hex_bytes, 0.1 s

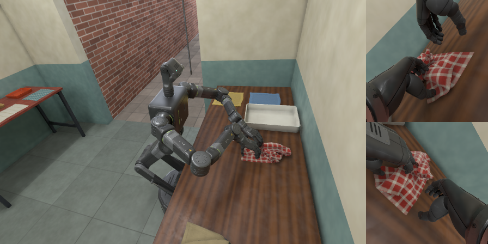R 287 920 867, -1 100 -9, 99 0 -14, 59, tips 15 10 124, 21 84 126, 4 84 125, -12 85 122, -27 86 109. L 349 958 986, 27 94 -22, -57 34 75, 58, tips 15 -11 125, 21 -84 125, 4 -84 125, -13 -85 121, -28 -87 109. Base. Camera 986, -8 58 81, 99 13 0

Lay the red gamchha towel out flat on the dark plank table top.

80080080080080080062C8008008008008008008008008008008008008008008007EE8547F0800800800606800800800800800800800800800800800800800800800800800800
